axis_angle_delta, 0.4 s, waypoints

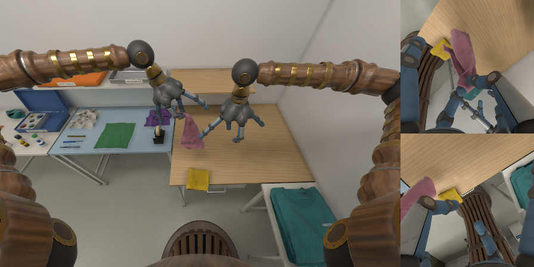R 536 -145 1194, -7 -2 -100, -97 -23 8, 52, tips 0 -36 179, 145 0 158, 0 36 179, -146 0 158. L 604 81 1246, 0 -38 -93, 100 0 0, 0, tips 0 11 176, 116 0 177, 0 -9 175, -115 0 177. Base. Head 0 52. Camera 125 0 1728, 61 0 -80, 0 -100 0

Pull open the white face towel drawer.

right position: -1.0 0.0 0.4; rotation: 0.71 0.21 -0.68 0.3; gripper: 5.2; thumb: 0.0 0.0 0.0; index: 0.0 0.0 0.0; middle: 0.0 0.0 0.0; ring: -0.1 0.0 0.0
left position: -0.8 0.0 0.4; rotation: -0.01 -0.99 0.12 0.4; gripper: 0.1; thumb: 0.0 -2.0 -1.5; index: 0.0 0.0 0.0; middle: 0.0 3.0 -2.3; ring: 0.0 0.0 0.0
base: -9.4 0.0 0.0
head: 0.1 0.0
